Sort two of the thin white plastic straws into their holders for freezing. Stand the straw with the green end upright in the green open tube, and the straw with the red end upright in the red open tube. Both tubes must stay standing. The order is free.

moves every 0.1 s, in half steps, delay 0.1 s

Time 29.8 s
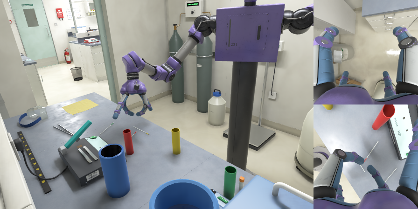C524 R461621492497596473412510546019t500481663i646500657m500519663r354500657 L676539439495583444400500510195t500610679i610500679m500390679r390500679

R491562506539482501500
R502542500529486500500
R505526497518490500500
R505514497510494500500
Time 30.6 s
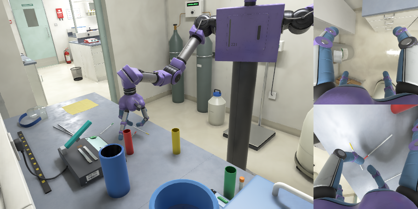C524 R459634494500600500406500534019t500481663i646500657m500519663r354500657 L676539439494583444400500510195t500610679i610500679m500390679r390500679

hold
R496508493
R491518488
R488526484
R488530484
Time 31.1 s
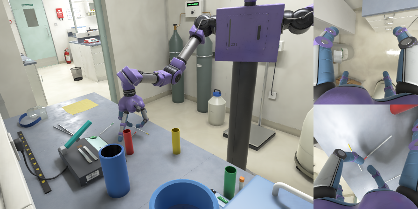C524 R458637492500600500406500534019t500481663i646500657m500519663r354500657 L676539439494583444400500510195t500610679i610500679m500390679r390500679

R491532486
R493528489
R497522495
R498516499
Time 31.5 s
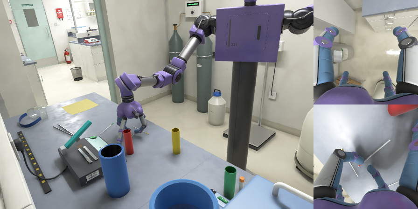C524 R456643490500600500406500534019t500481663i646500657m500519663r354500657 L676539439494583444400500510195t500610679i610500679m500390679r390500679

R500514500
R500512500
R500510500
R500506500
